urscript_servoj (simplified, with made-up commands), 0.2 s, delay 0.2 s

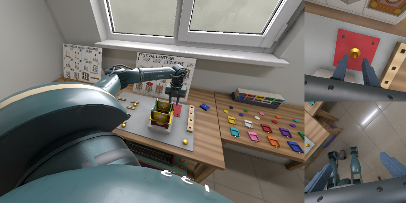R joints 144 48 -113 110 -52 97 -123, 361 -208 382, 0 0 -100, 0 -100 0, 110. L joints 67 52 -73 80 -103 87 56, 520 351 68, 0 -1 -100, 51 -86 0, 32. Torso joints 335. Base. Head 48 42. Camera 85 63 530, 49 56 -67, 75 -66 0
right: servoj([2.5122, 0.8420, -1.9765, 1.9244, -0.9010, 1.6862, -2.1480])
right: rq_move(0)
left: servoj([1.1777, 0.9141, -1.2676, 1.3882, -1.7956, 1.5121, 0.9741])
left: rq_move(181)
set_torso([0.335])
set_base([0.000, 0.000, 0.0000])
set_head([0.8449, 0.7316])

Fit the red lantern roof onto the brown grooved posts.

left: servoj([1.1393, 0.9044, -1.2783, 1.3707, -1.8130, 1.4638, 0.9698])
set_base([0.000, 0.000, -0.0002])
